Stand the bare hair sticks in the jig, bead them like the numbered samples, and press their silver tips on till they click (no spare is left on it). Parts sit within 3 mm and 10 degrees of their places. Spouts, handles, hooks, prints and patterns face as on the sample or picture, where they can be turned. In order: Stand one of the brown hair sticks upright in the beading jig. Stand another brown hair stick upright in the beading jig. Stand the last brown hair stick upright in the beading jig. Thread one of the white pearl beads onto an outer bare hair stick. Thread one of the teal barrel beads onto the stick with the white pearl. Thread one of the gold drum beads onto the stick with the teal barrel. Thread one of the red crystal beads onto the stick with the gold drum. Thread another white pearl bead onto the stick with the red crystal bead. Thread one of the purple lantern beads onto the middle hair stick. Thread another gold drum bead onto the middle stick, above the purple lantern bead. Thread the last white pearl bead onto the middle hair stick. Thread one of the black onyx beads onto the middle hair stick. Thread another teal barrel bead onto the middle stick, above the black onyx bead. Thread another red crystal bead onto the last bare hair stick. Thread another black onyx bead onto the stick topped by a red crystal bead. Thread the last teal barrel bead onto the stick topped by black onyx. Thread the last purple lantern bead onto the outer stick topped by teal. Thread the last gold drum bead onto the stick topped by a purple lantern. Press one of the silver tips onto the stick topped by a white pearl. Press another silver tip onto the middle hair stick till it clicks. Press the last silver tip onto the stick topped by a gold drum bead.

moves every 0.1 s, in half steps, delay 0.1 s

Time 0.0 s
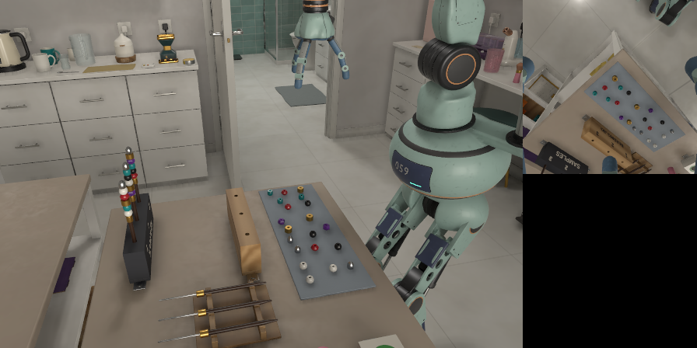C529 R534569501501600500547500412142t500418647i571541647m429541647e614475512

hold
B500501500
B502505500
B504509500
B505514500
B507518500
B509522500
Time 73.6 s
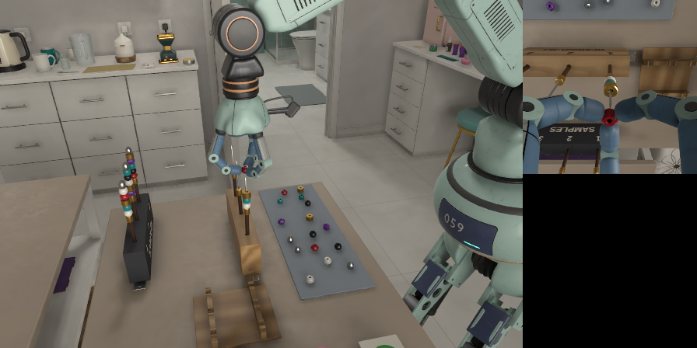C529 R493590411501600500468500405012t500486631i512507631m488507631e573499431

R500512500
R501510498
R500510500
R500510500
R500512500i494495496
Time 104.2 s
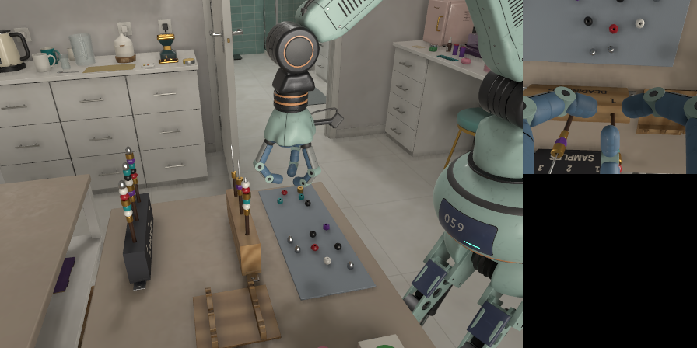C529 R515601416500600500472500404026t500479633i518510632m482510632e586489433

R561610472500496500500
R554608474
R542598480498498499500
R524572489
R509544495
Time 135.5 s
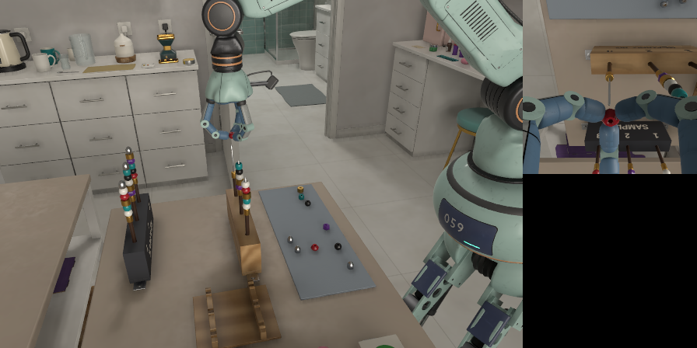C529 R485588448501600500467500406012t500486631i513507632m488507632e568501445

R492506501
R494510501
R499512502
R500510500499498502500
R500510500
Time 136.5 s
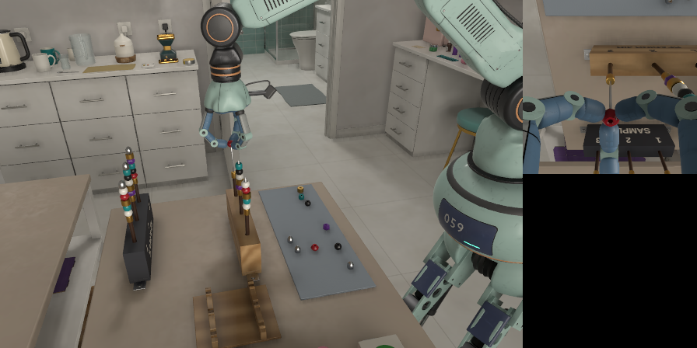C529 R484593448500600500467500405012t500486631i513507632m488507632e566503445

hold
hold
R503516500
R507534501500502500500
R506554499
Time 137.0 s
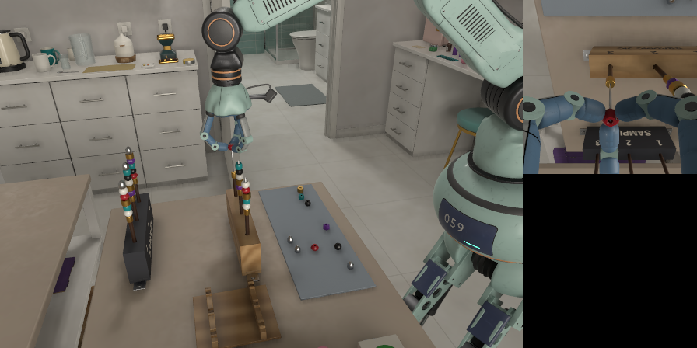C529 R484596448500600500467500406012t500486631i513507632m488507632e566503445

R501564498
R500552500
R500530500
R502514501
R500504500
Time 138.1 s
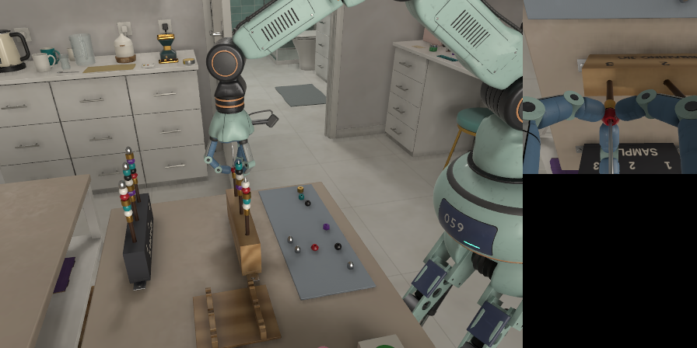C529 R485609448500600500467500406013t500486632i513507632m487507632e563507445

R500500500t500495500i504503500m496503500
R500494500
R500484500t500497500
R500472500t500498500m498501500
R500450500
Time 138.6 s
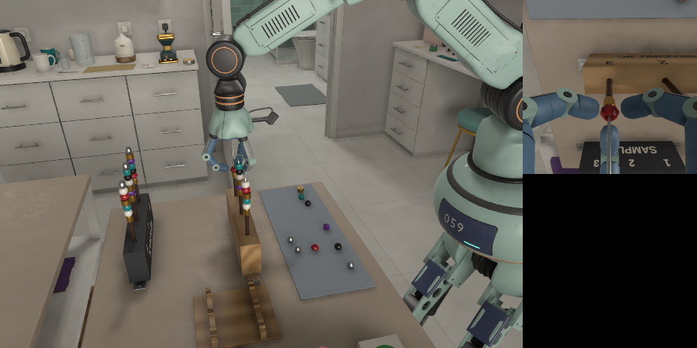C529 R485607448500600500467500406023t500481632i517510632m483510632e563507445

R502428501t500499501m499501501
R503418502
R510424503
R525450507i501501500
R542480515
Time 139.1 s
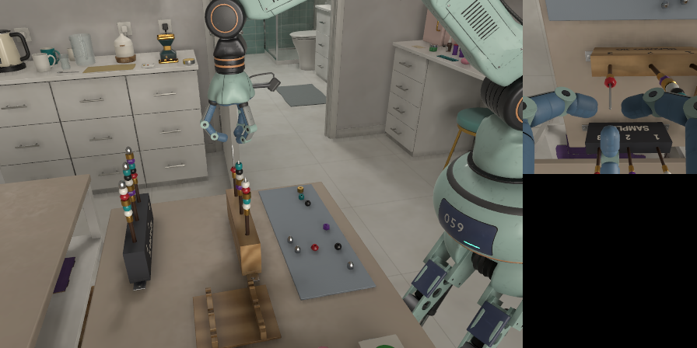C529 R487588448500600500467500406026t500479633i517510632m482511633e569500445

R559516522
R571546526
R574572526
R573588525501498498500
R574596526
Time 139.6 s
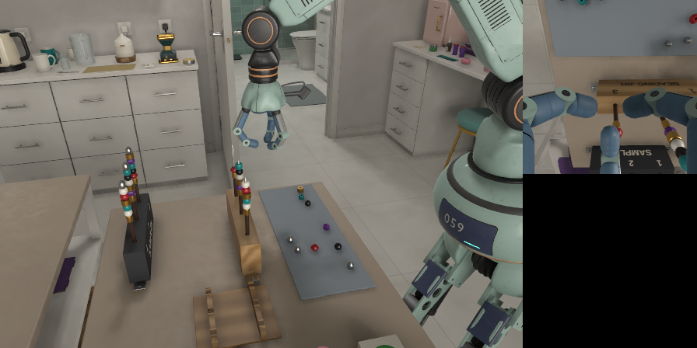C529 R504598454500600500467500406027t500479633i518511632m482511633e579492446

R574596526
R571594526
R567594525
R556588519
R544580515
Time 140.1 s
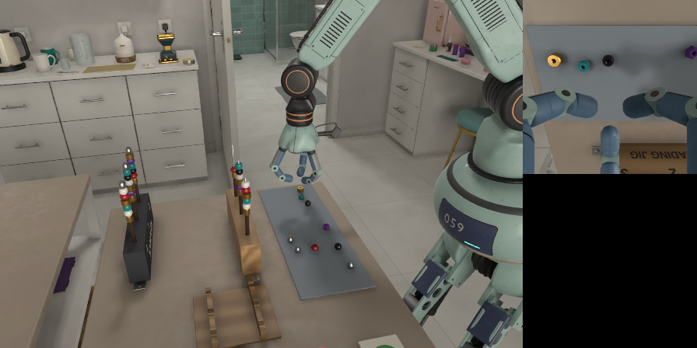C529 R524625461501600500467500405027t500479633i518511632m482511633e577493449

R525560510
R510538503
R503518500
R500506500
hold
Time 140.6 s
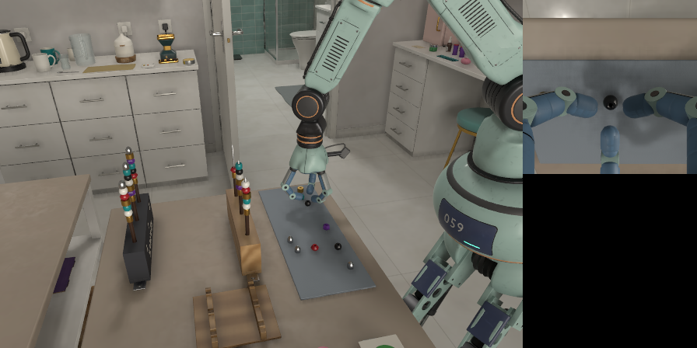C529 R529636463501600500467500405027t500479633i518511632m482511633e571498450

hold
R498512499
R500522497
R498524499
R500520500
R500514500
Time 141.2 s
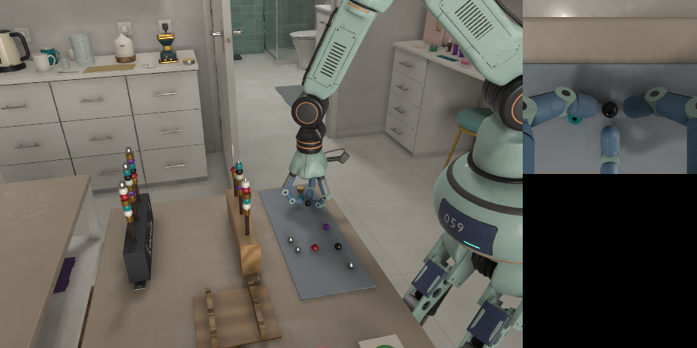C529 R529640463501600500467500405027t500479633i518511632m482511633e568501451

R500508500
hold
hold
Rt500505500i496498500m504497500
hold
Ri496498500
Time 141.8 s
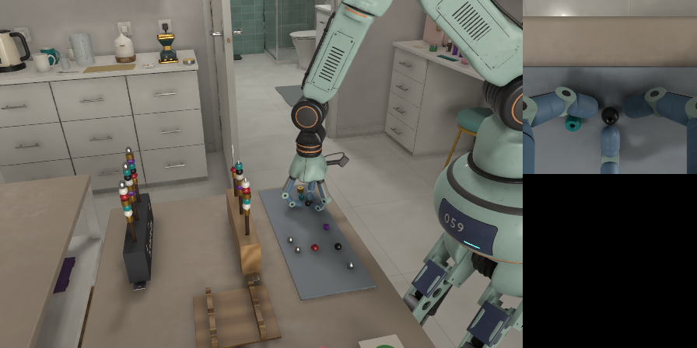C529 R529642463501600500467500405024t500480632i518510632m483510632e567502451

Rt500503500i496498500m504498500
Rt500503500i496498500m504498500
Rt500503500i496498500
Rt500499500i501500500m500500501
Rt500501499i498498498m503499498
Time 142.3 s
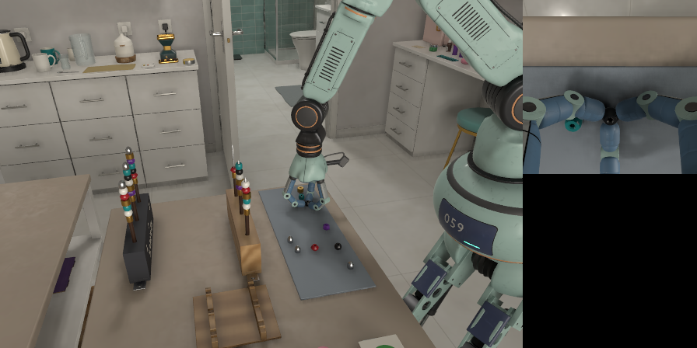C529 R529642463501600500467500405012t500486632i512508632m488507632e567502451

Rt500503497i495496496m506497496
Rt500505497i492495495m507496495
R500496500i493496496
R500486500
R496470499
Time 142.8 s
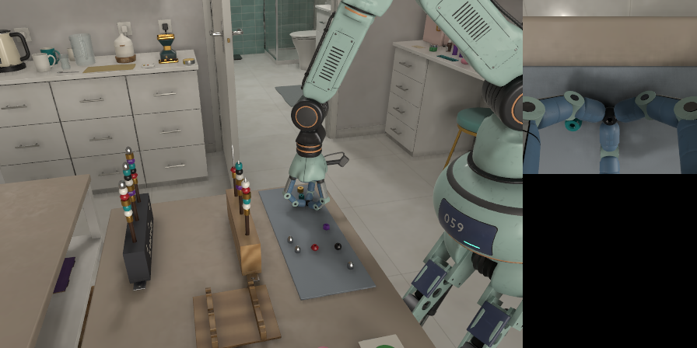C529 R529641463501600500467500405010t500486631i512507631m489506631e567502451

R490452497
R479432491
R463416486
R450404483
R445398482
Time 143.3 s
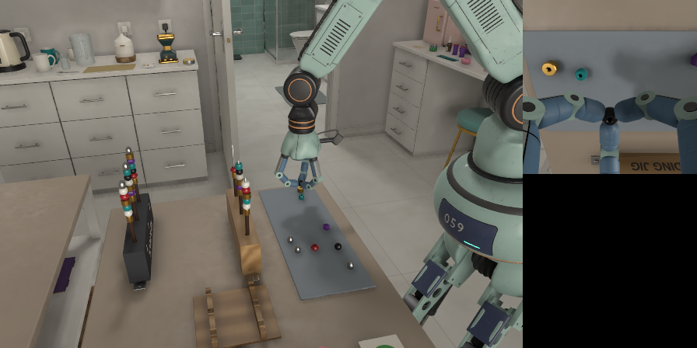C529 R522624460501600500467500405010t500486631i512507631m489506631e575495449

R444396481
R439394477
R430402475499500502500
R420416472
R414436470
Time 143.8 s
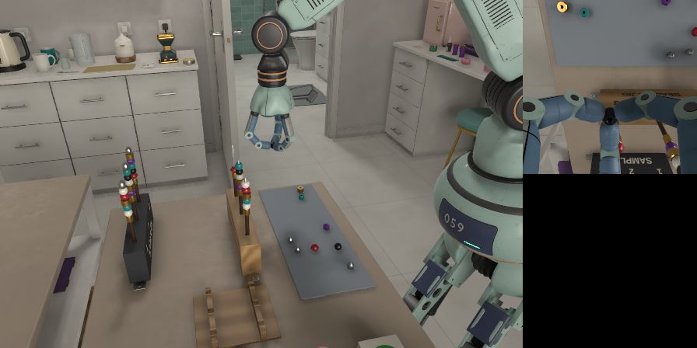C529 R505596454500600500467500405010t500486631i512507631m489506631e581491446

R411460470
R424480473
R448494482
R472500490
hold
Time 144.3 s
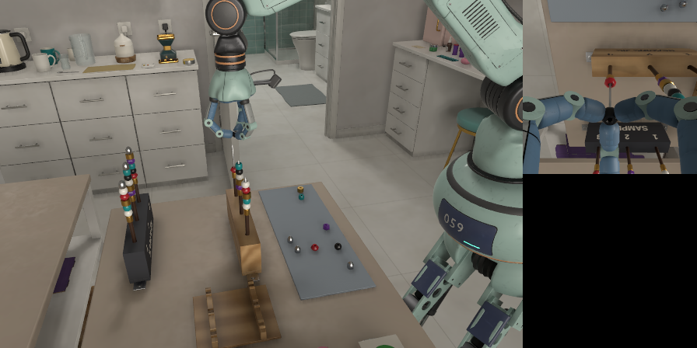C529 R486588448500600500467500405010t500486631i512507631m489506631e570500445

R498500499
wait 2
R497502500
R494504501
R494508501
R497510500
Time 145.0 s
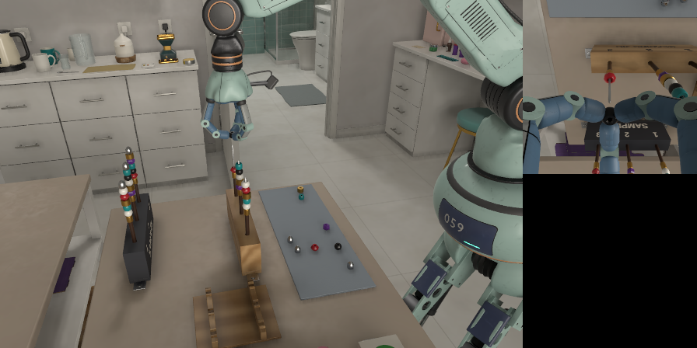C529 R485588448500600500467500405010t500486631i512507631m489506631e568501445

R498512499
R500512500
R500512500
R500512500
R500512500
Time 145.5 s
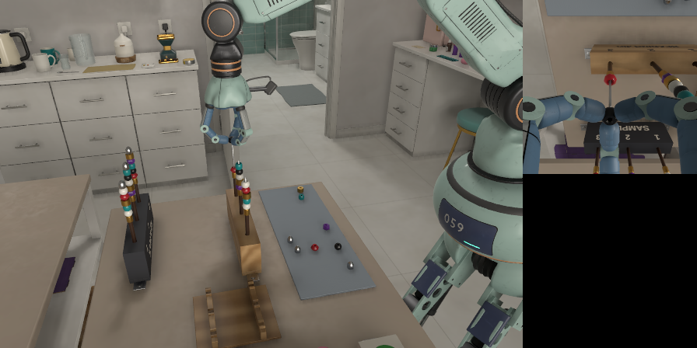C529 R484591448500600500467500405010t500486631i512507631m489506631e567502445

R500512500
R500508500
hold
hold
R503512500500500497500
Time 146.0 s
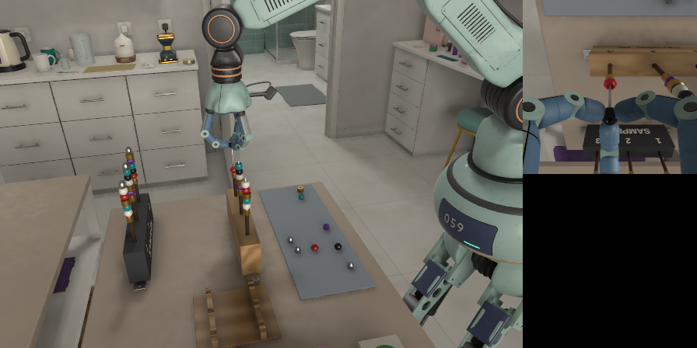C529 R484594448500600500467500405010t500486631i512507631m489506631e567503445

R504528498
R501542498
R501550498m505497497
R500540500
R502524501
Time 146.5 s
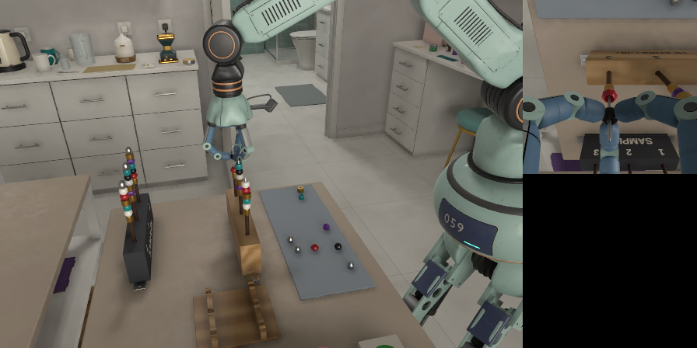C529 R485602447501600500467500405010t500486631i512507631m489506631e564505445

R502512501
R500504500
hold
hold
R500500500t500503498i495497497m504498498
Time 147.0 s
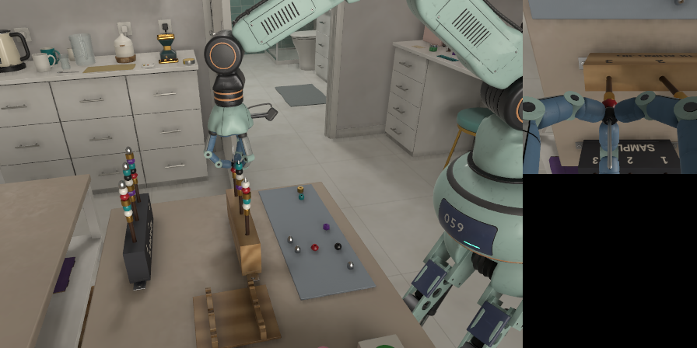C529 R485605448501600500467500405010t500486631i512507631m489505631e563506445

R500502500t500501499i498499499m501499499
Rt500499500i501500500m499500500
R500502500t500497500i503502500m497502500
R500500500t500495500i504502500m496503500
R500494500t500494500i506503500m494504500
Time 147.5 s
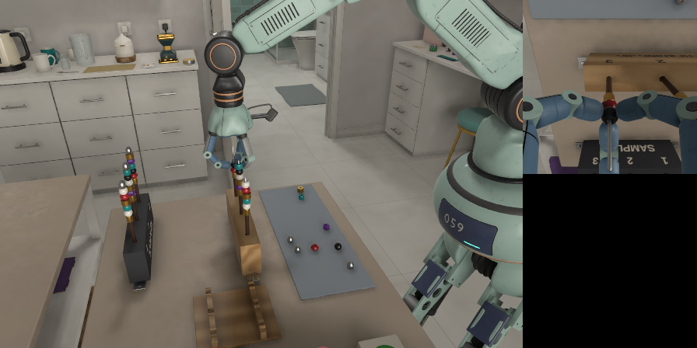C529 R485606448501600500467500405015t500484632i514508632m487507632e563506445

R500482500i504502501
R500468500t500498501m497502501
R500442500
R503422502
R514426508500504500500
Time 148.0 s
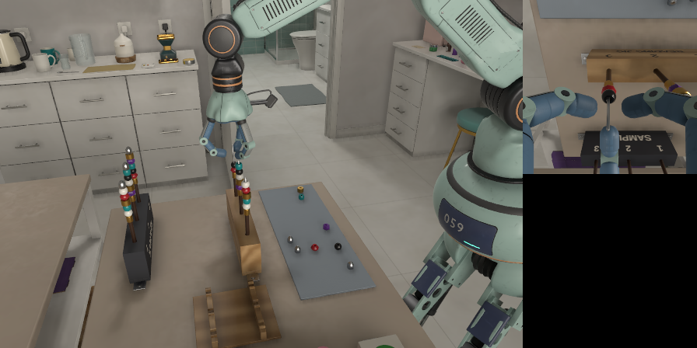C529 R485596448501600500467500405026t500479633i518510633m482510633e565504445

R526444513500506500500
R543482524500508500500
R558522533500512500500
R568558539500516500500
R574582541500520500500
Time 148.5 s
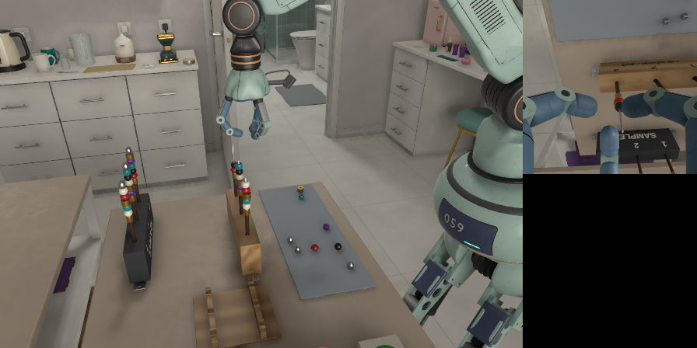C529 R496590454500600499460500408026t500479633i518510633m482510633e575495446

R574596541501524498500
R572602542501524498500
R572602542500522500500
R570602540500520500500
R561596533500514500500
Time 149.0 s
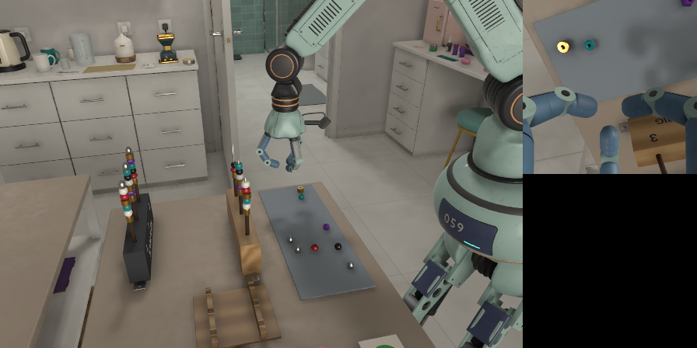C529 R516618465500600499441500419026t500479633i518510633m482510633e577493450

R547590527500508500500
R529570515
R511542506
R504520501
hold
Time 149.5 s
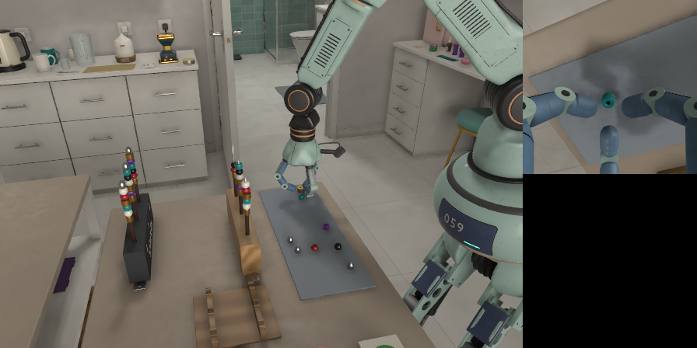C529 R525636470500600499437500423026t500479633i518510633m482510633e570500454

hold
hold
R499512502503500500500
R498524503
R499526502
R500520500
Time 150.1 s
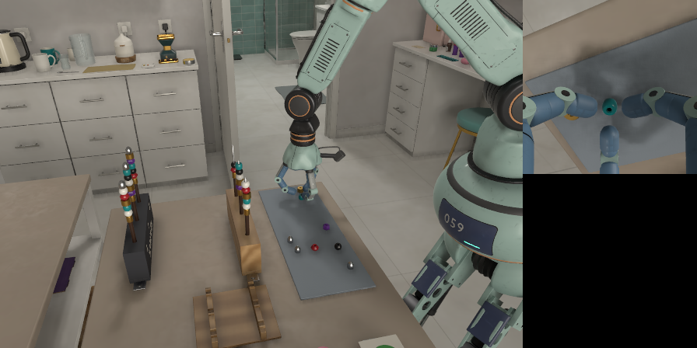C529 R525639470501600500437501422026t500479633i518510633m482510633e568502455

R500514500
hold
R500502500
Ri500501500
Rm500501500
hold
Rt500505500i496498500m504498500
hold
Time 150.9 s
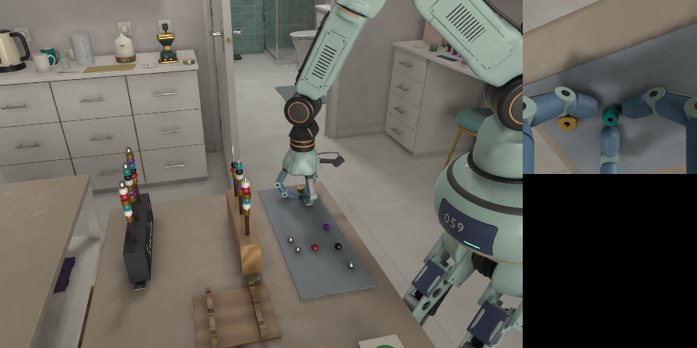C529 R525642470500600501437501422026t500479632i518510632m482510632e566504455

Rm504498500
Rt500504500i496498500m504498500
R500502500m504498500
Rt500503500i496498500m504498500
Ri499499501m501499501
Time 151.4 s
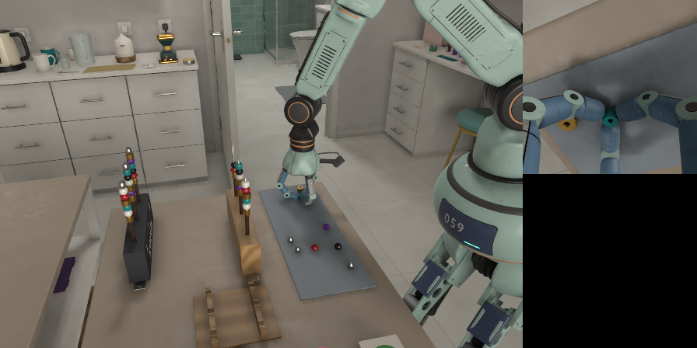C529 R525642470500600501437501422012t500486632i512507632m488507632e566504455

Rt500501499i498498498m502499498
Rt500503497i495497496m505497496
Rt500505496i493496494m507496494
R500500500
R500492500t500504498i494496496m506497496
R498480499m506497497
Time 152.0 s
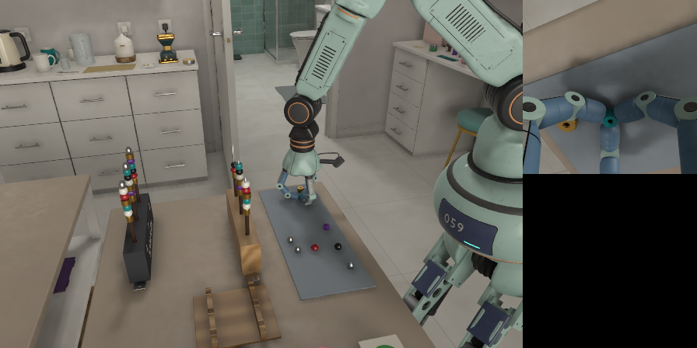C529 R525642470501600500437501422010t500487631i511507631m489506631e566504455

R492462497
R486444492
R472426483500494500500
R457414476500486500500
R450406473498480499500
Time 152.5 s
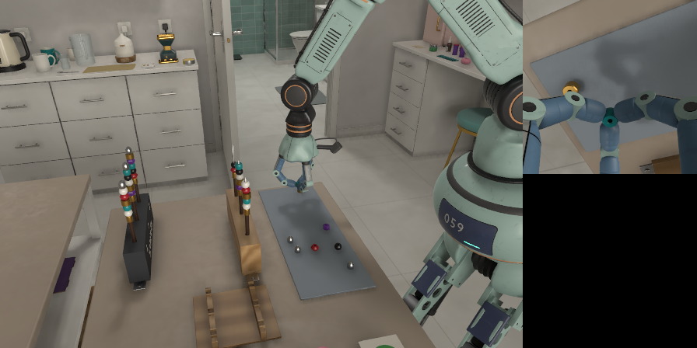C529 R522630468500600501438501421010t500487631i512506631m489506631e572497453

R445400469498476499500
R442398467500474500500
R437402463500474500500
R429412461498476499500
R422426456498480499500
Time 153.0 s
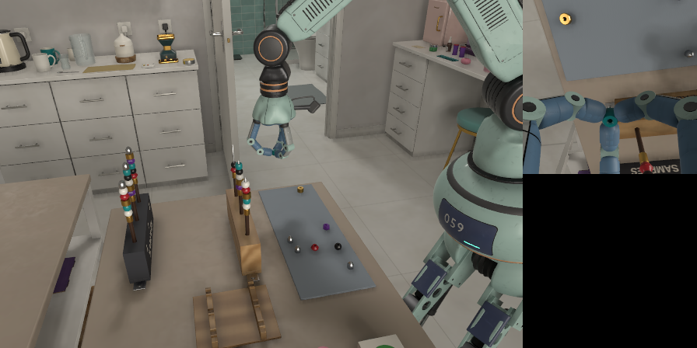C529 R506602460500600500457501410010t500487631i512506631m489506631e578492448

R422444456500486500500
R427462457
R444480468
R465492483
R483496492499500502500
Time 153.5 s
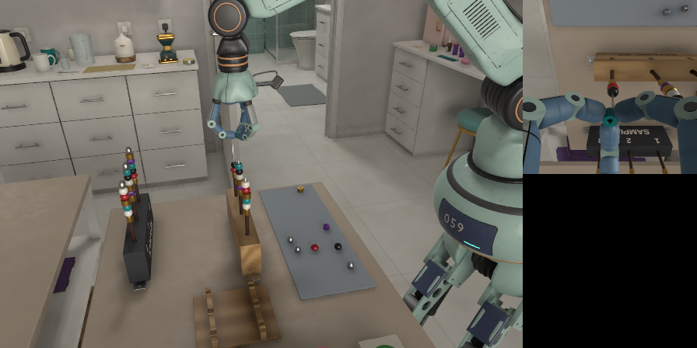C529 R487588449501600500467501406010t500487631i512506631m489506631e569500445

hold
hold
hold
R500502500
R502504501
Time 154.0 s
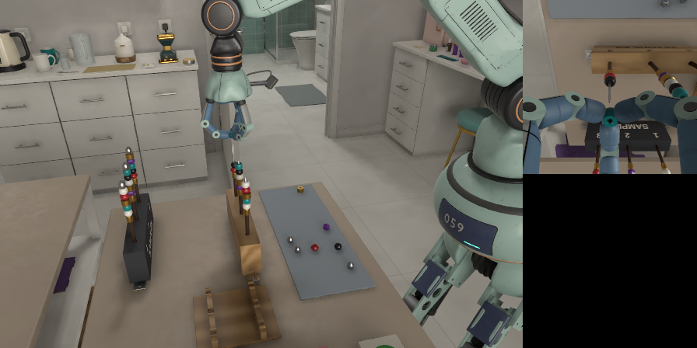C529 R485588448501600500467500406010t500487631i512506631m489506631e568501445

R500506503
R499508502
R500510500
R501512498
R500512500
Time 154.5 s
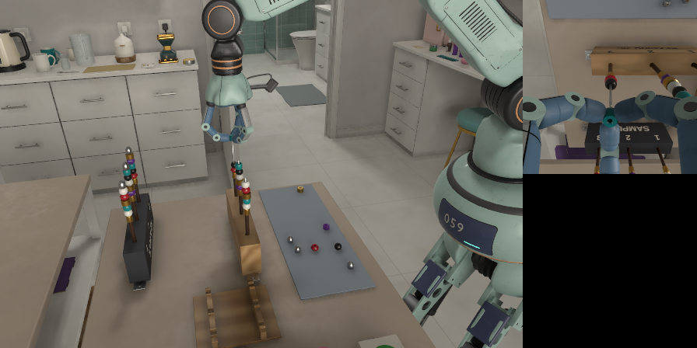C529 R485590448501600500467500406010t500487631i512506631m489506631e568502445

R500512500
R500512500
R500510500
R500510500
hold
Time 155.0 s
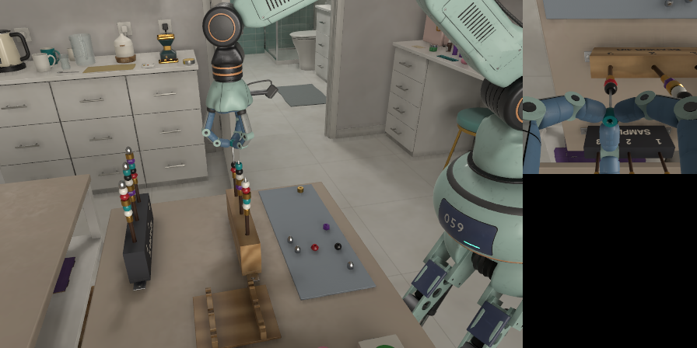C529 R485593448501600500467500406010t500487631i512506631m489506631e567502445

hold
hold
R500508500
R501520498499500502500
R500532497
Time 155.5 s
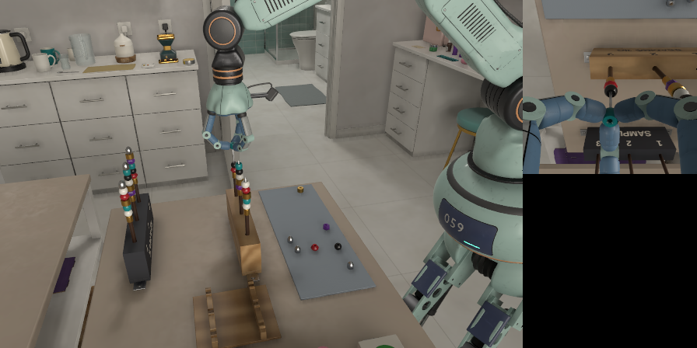C529 R485595448501600500467500406010t500487631i512506631m489506631e567503445

R498536499
R500530500
R500518500
hold
hold
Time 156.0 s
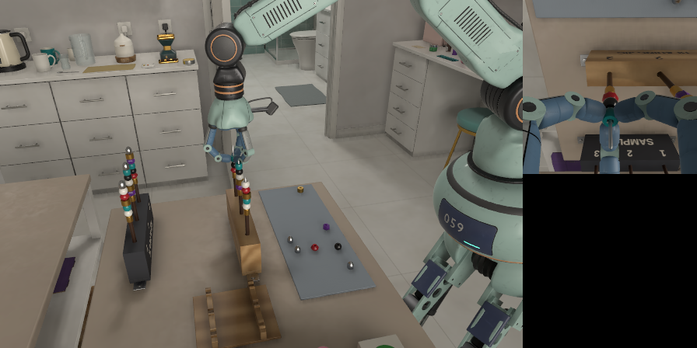C529 R485602448500600499467499406010t500487631i512506631m489506631e565505445

R500500500
hold
Rt500503498i495498498m504499498
R500502500t500501499i498499499m502499499
Rt500499500i501500500m499500500
R500502500t500497500i503501500m497501500
R500502500t500495500i504502500m496502500
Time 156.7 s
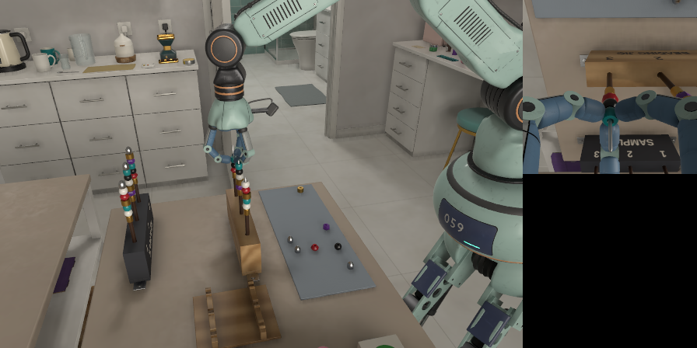C529 R485602448500600499467499406012t500486632i513507632m488506632e565505445

R500500500t500493500i506504500m494504500
R500494500t500495501i504503501m495503501
R500482500
R500468500
R503446500
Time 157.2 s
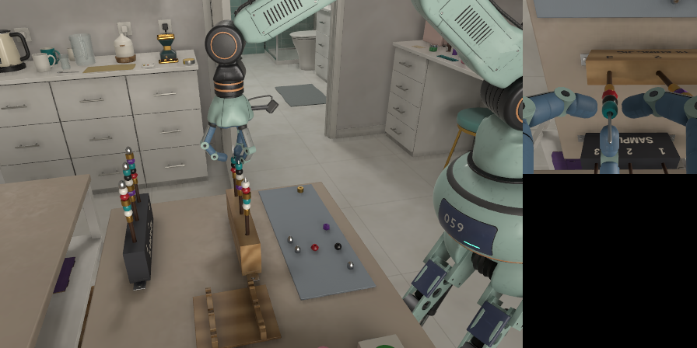C529 R485600448500600499467499406026t500479632i518510632m482510632e565504445

R507430498
R524440496
R542464492
R564502487
R581538482
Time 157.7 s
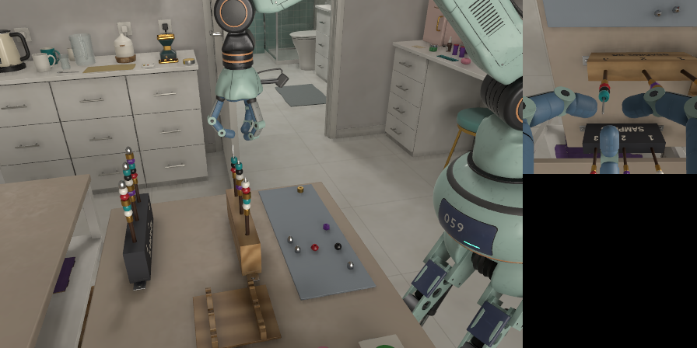C529 R492587446500600499467499406026t500479633i518510632m482510632e573497444

R589566481501500498500
R591584483
R589592484
R589596484
R586596482
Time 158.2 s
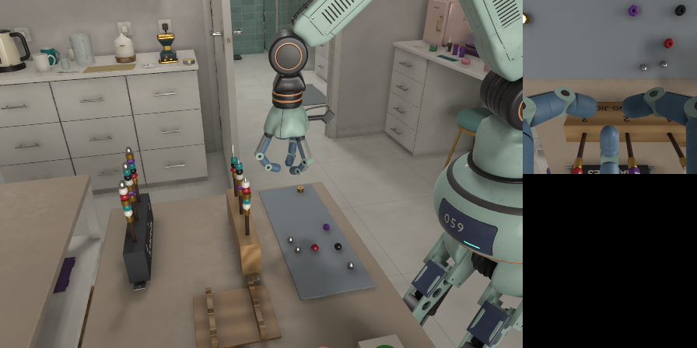C529 R516608442500600500467500406026t500479633i518510632m482510632e583489441

R583596482
R575594486
R557586489
R533564493
R515542497
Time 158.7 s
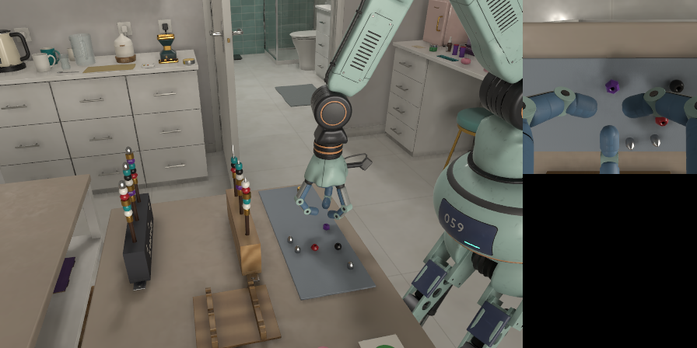C529 R536633438500600500467500406026t500479633i518510632m482510632e579493438

R503520500
hold
hold
hold
R500512500
R500524500
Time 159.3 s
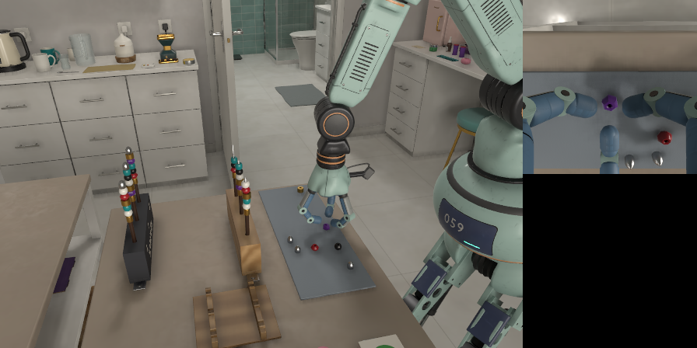C529 R537636437500600500467500406026t500479633i518510632m482510632e575496438

R500526500
R500520500
R500514500
hold
Rm500501500
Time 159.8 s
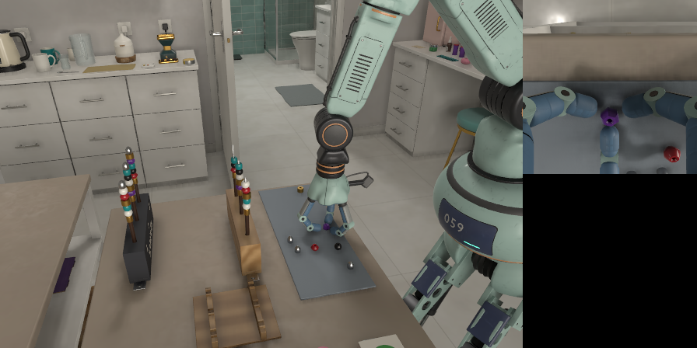C529 R537642437500600500467500406026t500479632i518510632m482510632e571499437

R498504499
hold
Rt500500501m499501501
Rt500505501i496498501m503498501
hold
Rm504498500
Rt500504500i496498500m504498500
R500504500500500497500i496498500m504498500
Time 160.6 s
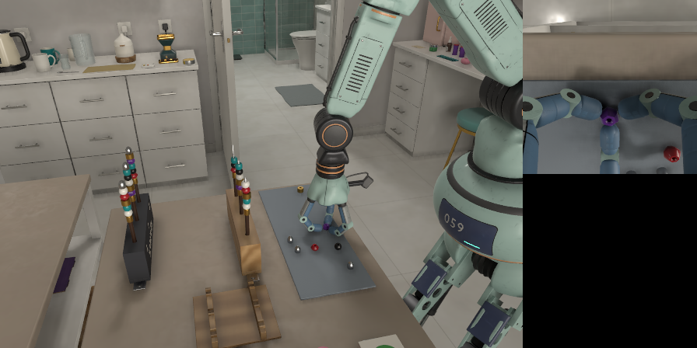C529 R537642437500600500467500406018t500484632i515508632m485509632e571499437

Rt500503500i496498500m504498500
R500502500500500500500t500499500i499500500m501500500
Rt500501499i497498498m503498498
Rt500504497i494497496m506497496
Rt500505497i493496495m507496495
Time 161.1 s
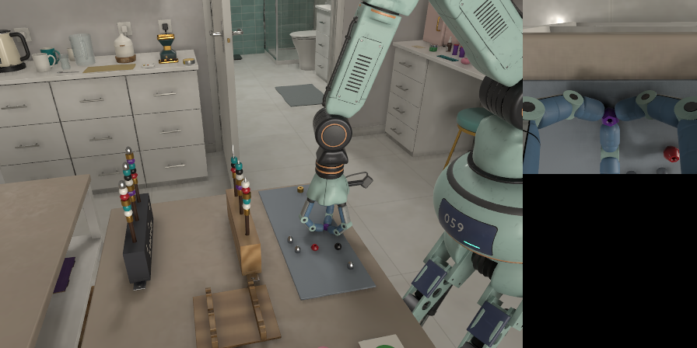C529 R537642437501600500467500406013t500485632i512507632m488507632e571499437

hold
R499492502
R499478502
R490458503
R479440504
